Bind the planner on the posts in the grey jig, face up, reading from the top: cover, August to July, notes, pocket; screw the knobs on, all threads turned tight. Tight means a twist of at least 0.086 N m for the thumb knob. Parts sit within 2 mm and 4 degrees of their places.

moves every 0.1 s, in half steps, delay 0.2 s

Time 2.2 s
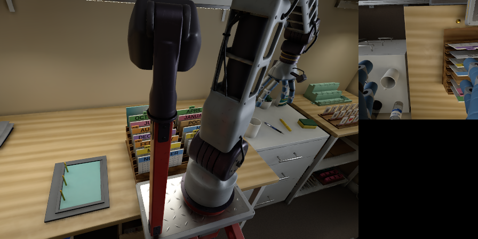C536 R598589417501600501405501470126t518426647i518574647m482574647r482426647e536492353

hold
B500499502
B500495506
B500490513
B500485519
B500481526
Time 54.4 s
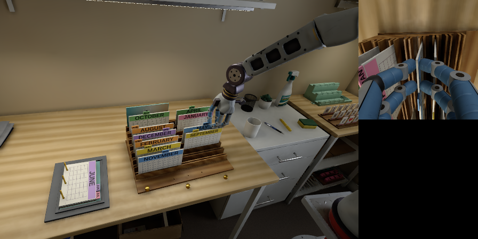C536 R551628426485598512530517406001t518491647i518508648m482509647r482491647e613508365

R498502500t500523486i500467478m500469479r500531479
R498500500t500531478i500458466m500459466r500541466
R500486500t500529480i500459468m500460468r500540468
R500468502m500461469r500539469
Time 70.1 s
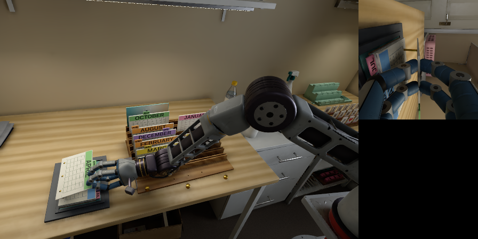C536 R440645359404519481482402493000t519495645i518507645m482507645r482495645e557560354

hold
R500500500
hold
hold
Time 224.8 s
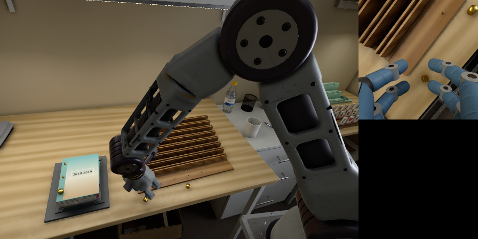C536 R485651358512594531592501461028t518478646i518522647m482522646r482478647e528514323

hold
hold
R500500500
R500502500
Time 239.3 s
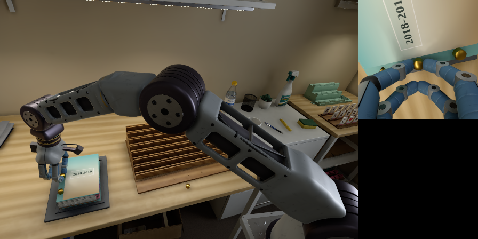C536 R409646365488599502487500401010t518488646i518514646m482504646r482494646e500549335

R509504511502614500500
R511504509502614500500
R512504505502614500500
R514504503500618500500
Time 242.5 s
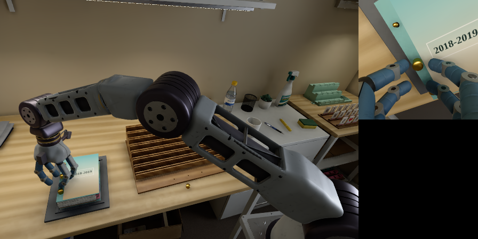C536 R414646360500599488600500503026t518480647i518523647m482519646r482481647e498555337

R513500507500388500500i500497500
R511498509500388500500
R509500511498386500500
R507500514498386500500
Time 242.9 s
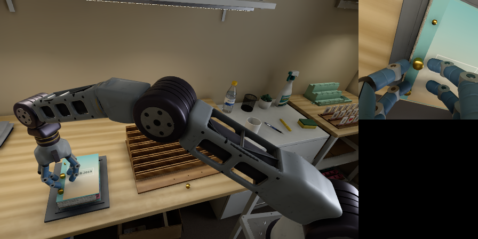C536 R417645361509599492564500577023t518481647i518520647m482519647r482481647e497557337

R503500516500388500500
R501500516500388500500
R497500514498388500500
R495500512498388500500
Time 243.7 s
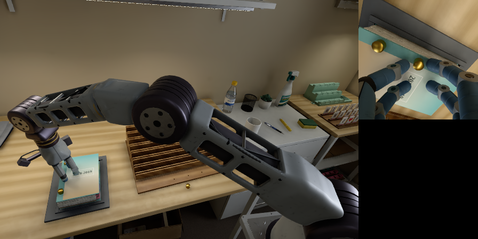C536 R416646367506599510415500553023t518481647i518519647m482519647r482481647e498554334

R486500503500388500500
R486500499500388500500
R486500495498388500500
R487500493498386500500
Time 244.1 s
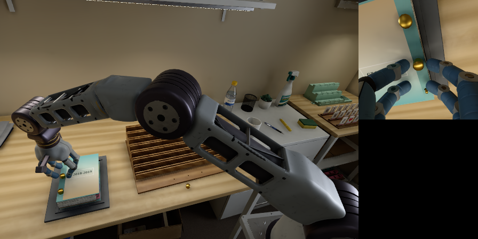C536 R412646368496599511408500462023t518481647i518519647m482519647r482481647e499551334

R489498491498386500500
R491500489500388502500
R495500486500388502500
R497498486498386500500
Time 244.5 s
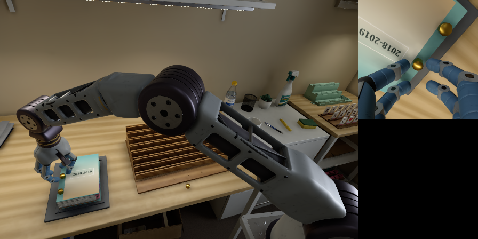C536 R409646365488599504468500405023t518481647i518519647m482519647r482481647e500549335

R501500486498386500500
R503502486498388500500
R507500485500388500500
R507500487498386500500
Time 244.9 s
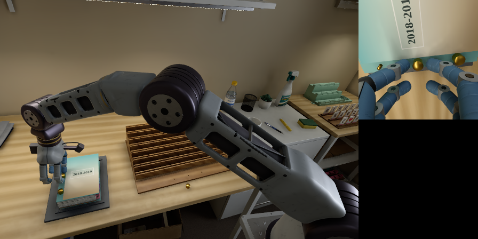C536 R410645362489599495540500408023t518481647i518519647m482519647r482481647e500550336

R507502491498416500500
R504512496500462500500
R500508500
R500508500
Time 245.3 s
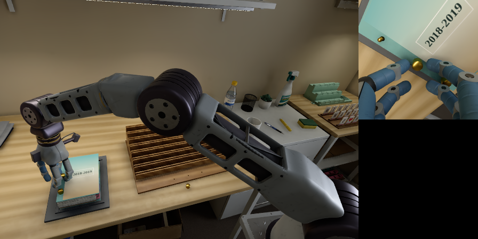C536 R411646360494599490585500447023t518481646i518519647m482519647r482481647e499553337

Rt500499500
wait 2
R500504500t500499501
R500500502r500501500
R500498502t500503501i500496500m500496500r500504500
Rt500505500i500495500m500495500r500505500
Rt500506500i500495500m500495500r500506500
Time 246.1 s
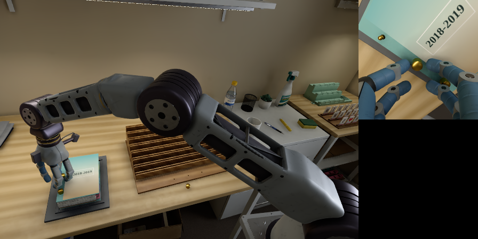C536 R411646360494599490585500447023t518481647i518519647m482519647r482481647e499553337

Rt500506500i500495500m500495500r500506500
Rt500501500i500495500m500495500r500506500
Rt500500499i500499500m500495500r500506500
R500500498m500495500r500506500
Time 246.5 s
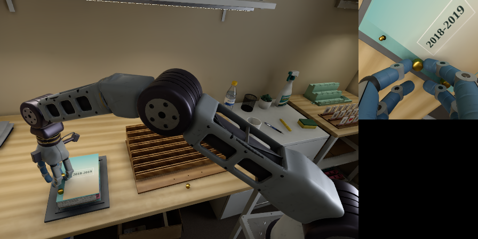C536 R411646360494599490585500447013t518485648i518514647m482512647r482489647e499552337

Ri500500499m500495500r500506500
Rm500495500
Rt500505498i500493497m500495497r500505497
Rt500510496i500485494m500488494r500512493
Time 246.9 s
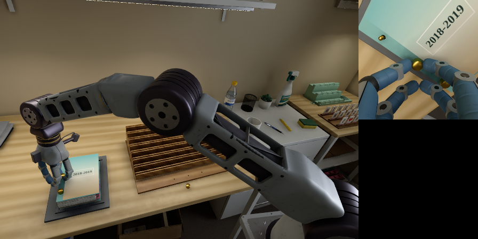C536 R411646360494599490585500447015t518484647i518515647m482508647r482494648e499552337

Rt500515494i500479491m500482490r500519489
R496500504500530500500i500479491
R493500509500578500500
R491498511500608500500
R493500513502614500500
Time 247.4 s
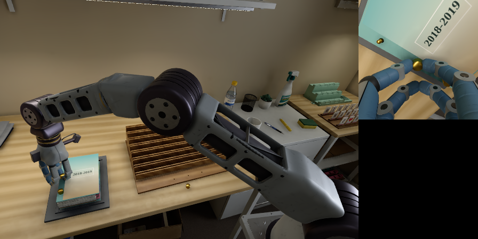C536 R410646361491599492567500426010t518486646i518513646m482506646r482496646e500552337

R497500514502614500500
R499500516502614500500
R503500516502614500500
R507500516502612500500
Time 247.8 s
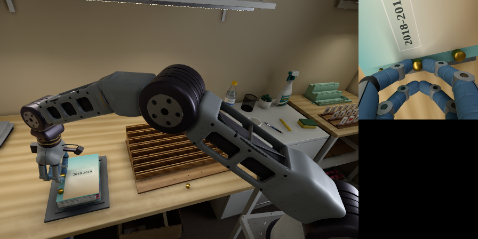C536 R409646364488599501488500401010t518486646i518512646m482506646r482496646e500550335

R509498513500612500500
R511500511500614500500
R513500509502614498500
R516498505502616498500
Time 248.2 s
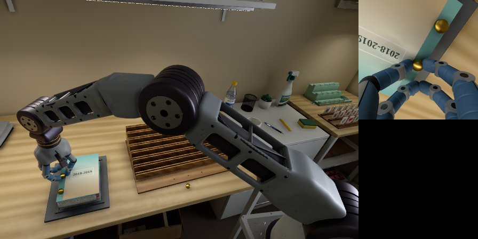C536 R411646368494599510412500453010t518487646i518513647m482506646r482496646e500550334

R516500501502618500500
R516500499500618500500
R516500495500618500500
R513498491502620500500
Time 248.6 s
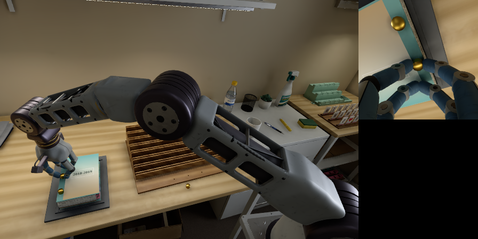C536 R415646368503599511404500528010t518487646i518513647m482506646r482496646e498553334

R511498489502620498500
R509500487500618500500
R507500485500618500500
R503498484500618500500
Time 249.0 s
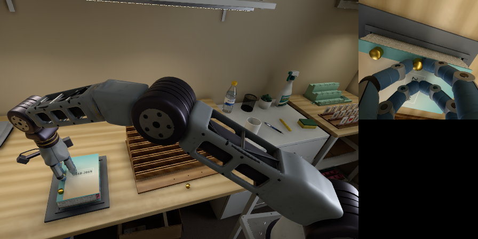C536 R417646366511599505461500592010t519487646i518513647m482506646r482496646e497557335

R499500484500618500500
R495500484500620500500
R491500487502620498500
R489500489502618498500
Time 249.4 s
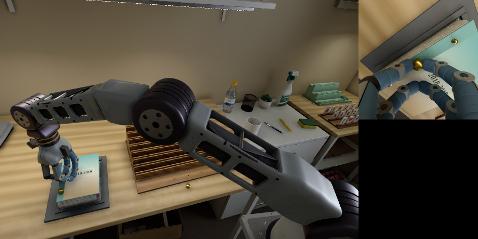C536 R417646362510599494548500588010t519487646i518513647m482506646r482496646e497558337

R487500491500618500500
R485498493500618502500
R486498495502608500500t500508496i500486494m500488494r500512494
R490500499502578500500t500502499i500496499m500497499r500503499
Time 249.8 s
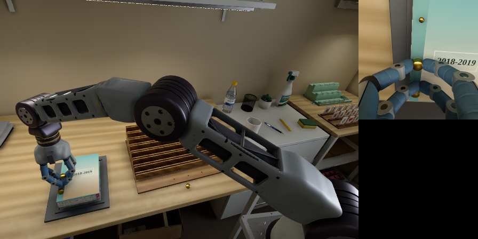C536 R414646360502599488598500518010t519487646i518513647m482506646r482496646e498556338

R494500500500546500500t500499500i500501500m500501500r500499500
R496498500500520500500
R498500500i500501500m500501500r500499500
Rt500499500i500501500
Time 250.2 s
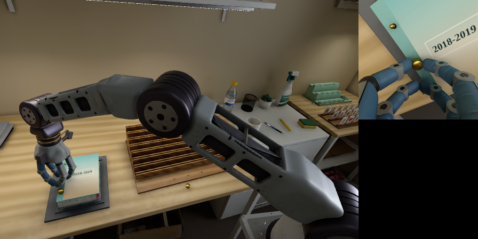C536 R413646360497599488597500478014t519485647i518515647m482508646r482494646e499554337

Rt500496500i500503500m500503500r500497500
Rt500493500i500507499m500509500r500491500
Rt500495500i500505499m500510500r500488500
Rt500498500i500502500
R502498500500486500500t500501500
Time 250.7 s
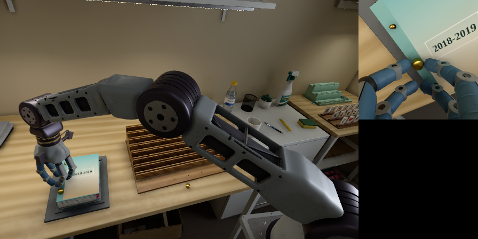C536 R413646360497599488598500478025t519479647i518520646m482515646r482487646e499554337

R508496499500444500500t500502500i500499500
R512496501498406500500
R514498503498390500500
R514498505498388500500
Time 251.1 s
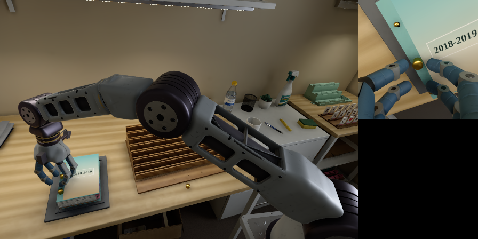C536 R414645360502599488599500516024t519480647i518520647m482519646r482481647e498555337

R513498507500388500500
R509500511500386500500
R507500514498386500500
R505502516498388500500
